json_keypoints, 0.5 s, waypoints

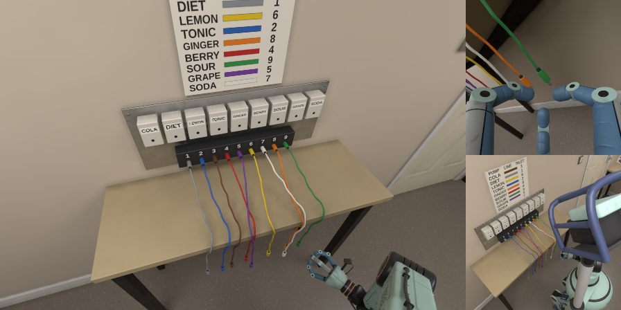R 315 -243 544, 90 42 -6, 13 -40 -91, 30, tips 0 -23 133, 20 11 132, -20 12 133. Base. Camera 53 187 1515, 69 -20 -69, -28 -96 0
{"arm": {"points": [206.0, -294.4, 550.2, 311.2, -233.4, 566.2, 317.8, -253.4, 521.0], "thumb": [0.0, -23.0, 132.7], "index": [19.8, 11.4, 132.3], "middle": [-19.8, 11.6, 132.9]}, "base": [0.0, 0.0, 0.000]}

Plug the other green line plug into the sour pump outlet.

{"arm": {"points": [206.2, -278.8, 534.5, 310.5, -218.0, 555.6, 319.2, -237.8, 510.6], "thumb": [0.0, -22.9, 132.7], "index": [19.7, 11.4, 132.4], "middle": [-20.0, 11.6, 133.0]}, "base": [0.1, 0.0, 0.000]}
